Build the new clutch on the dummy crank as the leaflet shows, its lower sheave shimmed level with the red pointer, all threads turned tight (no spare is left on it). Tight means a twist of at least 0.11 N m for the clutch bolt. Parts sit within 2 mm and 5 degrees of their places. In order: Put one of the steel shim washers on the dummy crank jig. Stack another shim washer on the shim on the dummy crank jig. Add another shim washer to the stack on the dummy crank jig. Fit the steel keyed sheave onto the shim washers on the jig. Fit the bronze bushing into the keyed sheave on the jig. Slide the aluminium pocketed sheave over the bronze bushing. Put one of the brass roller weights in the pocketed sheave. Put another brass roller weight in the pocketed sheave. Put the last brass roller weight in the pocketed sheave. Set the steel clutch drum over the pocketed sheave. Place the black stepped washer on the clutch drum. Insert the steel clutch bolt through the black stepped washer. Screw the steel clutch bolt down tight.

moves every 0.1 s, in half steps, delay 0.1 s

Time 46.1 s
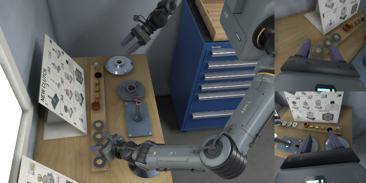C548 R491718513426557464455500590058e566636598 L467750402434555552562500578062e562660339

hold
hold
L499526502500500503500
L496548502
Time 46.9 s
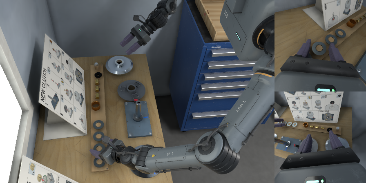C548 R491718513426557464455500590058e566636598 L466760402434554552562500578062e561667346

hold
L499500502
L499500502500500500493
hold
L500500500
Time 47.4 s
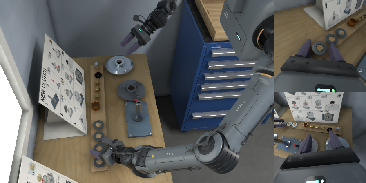C548 R491718513426557464455500590058e566636598 L466760402434554552562500578055e560667346

L500500500500500500493
hold
L500500500500500500493
hold
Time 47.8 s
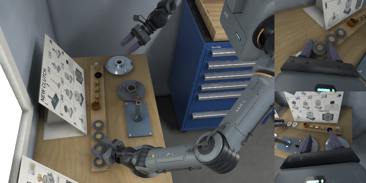C548 R491718513426557464455500590058e566636598 L466760402434554552562500578049e560667346

L500500500500500500493
L500500500500500500504
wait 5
L506470505
L515440514
L531428529
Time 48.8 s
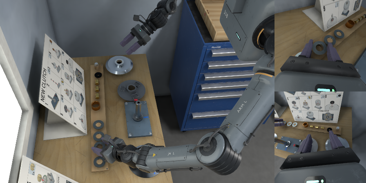C548 R491718513426557464455500589058e566636598 L468752404434554552562501579049e562663341

L550430553
L563440569
L568448572
L570454573
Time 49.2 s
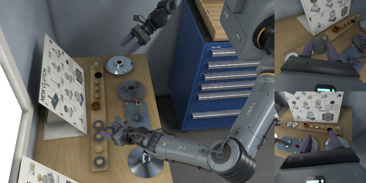C548 R491718513427557464455500589058e566636598 L480740417434554552562501579049e567658334

L571458575
L573462576e503504500
L573466576
L570474573
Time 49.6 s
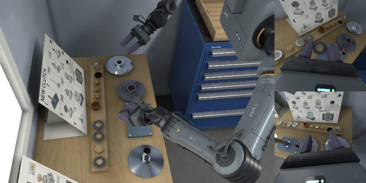C548 R491718513427557464455500590058e566636598 L496732433434554552562501578049e568659334

L566484568
L547500551
L527514528
L512512511
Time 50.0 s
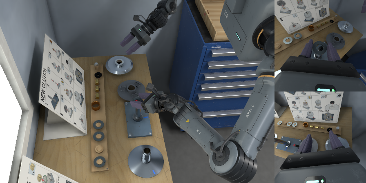C548 R491718513426557464455500590058e566636598 L507731444434554552562500578049e568665337

hold
L500500500
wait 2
L499502502
hold
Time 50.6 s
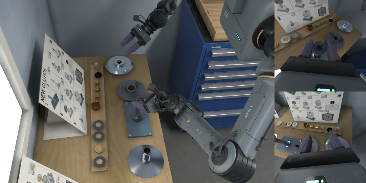C548 R491718513426557464455500590058e566636598 L508732445434554552562500578049e568665338

L499506502
L500508500
L500510500
L500510500
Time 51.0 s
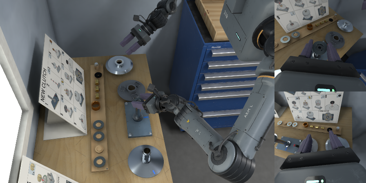C548 R491718513426557464455500590058e566636598 L507733445434554552562500578049e568666338

L500510500
L500510500
hold
hold
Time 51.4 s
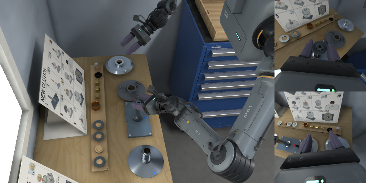C548 R491718513426557464455500590058e566636598 L507735445434554552562500578049e569667339

hold
L500530500
L500562500
L500580500
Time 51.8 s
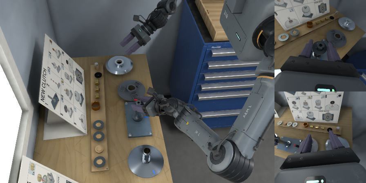C548 R491718513426557464455500590058e566636598 L507742445434554552562500578049e569670341

L500580500e499532534
L500566500e497526530
L500544500
L500522500
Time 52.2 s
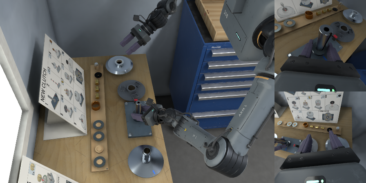C548 R491718513426557464455500590058e566636598 L507756445434554552562500578049e569676347

hold
hold
L500502500500500500513
hold
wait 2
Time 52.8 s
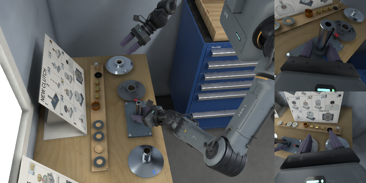C548 R491718513426557464455500590058e566636598 L507757445434553552562500578050e569676348

hold
hold
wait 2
L500470500
L500438500
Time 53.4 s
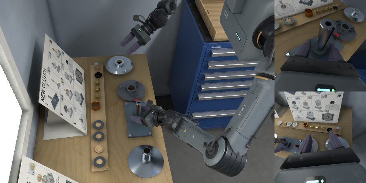C548 R491718513426557464455500590058e566636598 L508755445434553552562500578062e569675347

L500414497
L497400498
L490396493
L478400486e490444464
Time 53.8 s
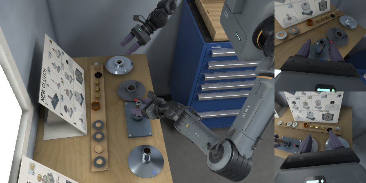C548 R491718513426557464455500589058e566636598 L507737445434554552562500578062e569666338

L458420473
L438444460
L424478447
L418508443498500499500
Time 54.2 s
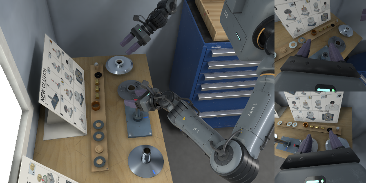C548 R491718513426557464455500590058e566636598 L494721436434554552562500578062e567655333

L418532443
L418542445
L424552447
L430562449
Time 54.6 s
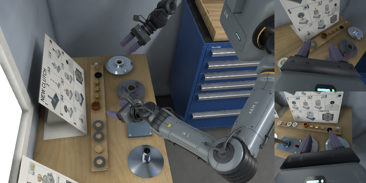C548 R491718513426557464455500590058e566636598 L478729425434554552562501578062e563655335

L442574458
L454580468
L473570482
L490550493
